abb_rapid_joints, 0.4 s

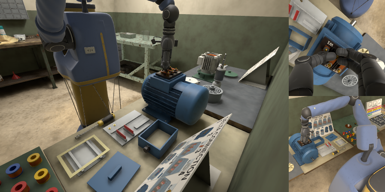R joints 127 4 -107 101 -69 34 57, 649 171 265, 0 0 -100, -64 77 0, 0, tips 0 -13 159, 15 7 158, -15 12 161. Torso joints 506. Camera 1155 -418 534, -65 57 -51, 65 76 2
MoveAbsJ [127.5,4.4,-107.2,100.6,-69.0,34.1,56.8], vmax, fine, tool0;
g_MoveTo 0.0;
Set_thumb [0.0,-13.3,159.0];
Set_index [15.2,6.7,158.1];
Set_middle [-15.2,11.6,160.8];
Set_torso [506.1];

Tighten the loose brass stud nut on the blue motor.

MoveAbsJ [123.6,4.4,-102.4,99.3,-75.0,31.6,100.8], vmax, fine, tool0;
Set_thumb [0.0,-7.6,155.9];
Set_index [15.2,5.7,158.1];
Set_middle [-15.2,6.1,157.6];
